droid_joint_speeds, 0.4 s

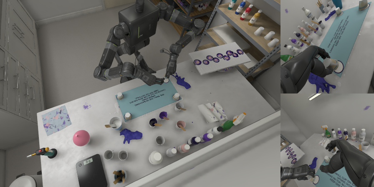R joints 44 53 -11 111 87 -69 53, 492 -210 320, 0 82 -57, 100 0 0, 63, tips 15 8 124, 24 86 125, 6 86 125, -10 40 66, -22 39 60. L joints 82 31 -92 114 55 -57 40, 424 -14 98, 0 0 -100, -63 77 0, 32, tips 15 -22 125, 24 -70 126, 6 -70 125, -10 -41 59, -21 -41 53. Torso joints 257. Base. Camera 840 -638 1097, -37 29 -89, 62 79 0

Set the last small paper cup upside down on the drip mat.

[0.00, 0.00, 0.00, 0.00, 0.00, 0.00, 0.00, 0.34, 0.000, 0.000, 0.000, 0.000, 0.000, 0.000, 0.000, 0.000, 0.000, 0.000, 0.000, 0.000, 0.000, 0.000, 0.000, -0.15, -0.03, -0.06, -0.09, -0.17, 0.09, 0.00, 0.82, 0.000, 0.000, 0.000, 0.000, 0.000, 0.000, 0.000, 0.000, 0.000, 0.000, 0.000, 0.000, 0.000, 0.000, 0.000, 0.000, 0.000, 0.000, 0.000]
